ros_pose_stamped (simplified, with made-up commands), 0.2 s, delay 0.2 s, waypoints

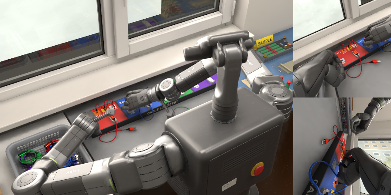R 569 -10 53, 72 4 -69, 3 100 9, 2, tips 19 36 107, 18 62 107, 6 45 63, -11 43 56, -22 42 51. L 497 169 68, 6 -35 -94, -99 12 -11, 0, tips 17 -40 106, 19 -52 107, 6 -44 68, -10 -42 61, -22 -41 55. Base. Camera -482 551 1160, 64 -39 -67, -52 -85 0
right_pose: {position: {x: 0.5692, y: -0.0103, z: 0.0532}, orientation: {x: 0.030, y: 0.919, z: 0.037, w: 0.390}}
right_gripper: {position: 0.0022}
right_thumb: {thumb_x: 0.0187, thumb_y: 0.0362, thumb_z: 0.1070}
right_index: {index_x: 0.0179, index_y: 0.0621, index_z: 0.1074}
right_middle: {middle_x: 0.0065, middle_y: 0.0446, middle_z: 0.0625}
right_ring: {ring_x: -0.0105, ring_y: 0.0428, ring_z: 0.0562}
right_little: {little_x: -0.0220, little_y: 0.0418, little_z: 0.0512}
left_pose: {position: {x: 0.4974, y: 0.1691, z: 0.0677}, orientation: {x: 0.644, y: -0.744, z: 0.152, w: 0.093}}
left_gripper: {position: 0.0000}
left_thumb: {thumb_x: 0.0173, thumb_y: -0.0403, thumb_z: 0.1060}
left_index: {index_x: 0.0191, index_y: -0.0521, index_z: 0.1074}
left_middle: {middle_x: 0.0063, middle_y: -0.0438, middle_z: 0.0677}
left_ring: {ring_x: -0.0103, ring_y: -0.0416, ring_z: 0.0606}
left_little: {little_x: -0.0215, little_y: -0.0406, little_z: 0.0548}
base: {forward: 0.0000, left: 0.0000, turn_left: 0.000}

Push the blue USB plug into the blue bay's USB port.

right_pose: {position: {x: 0.5688, y: -0.0148, z: 0.0472}, orientation: {x: 0.020, y: 0.924, z: 0.027, w: 0.381}}
right_gripper: {position: 0.0000}
right_thumb: {thumb_x: 0.0218, thumb_y: 0.0621, thumb_z: 0.0854}
right_index: {index_x: 0.0246, index_y: 0.0350, index_z: 0.0882}
right_middle: {middle_x: 0.0065, middle_y: 0.0447, middle_z: 0.0624}
right_ring: {ring_x: -0.0098, ring_y: 0.0423, ring_z: 0.0558}
right_little: {little_x: -0.0213, little_y: 0.0410, little_z: 0.0519}
left_pose: {position: {x: 0.4969, y: 0.1688, z: 0.0676}, orientation: {x: 0.644, y: -0.744, z: 0.151, w: 0.094}}
left_thumb: {thumb_x: 0.0175, thumb_y: -0.0418, thumb_z: 0.1055}
left_index: {index_x: 0.0197, index_y: -0.0508, index_z: 0.1065}
left_middle: {middle_x: 0.0060, middle_y: -0.0438, middle_z: 0.0680}
left_ring: {ring_x: -0.0105, ring_y: -0.0418, ring_z: 0.0606}
left_little: {little_x: -0.0207, little_y: -0.0408, little_z: 0.0540}
base: {forward: 0.0004, left: 0.0001, turn_left: 0.000}
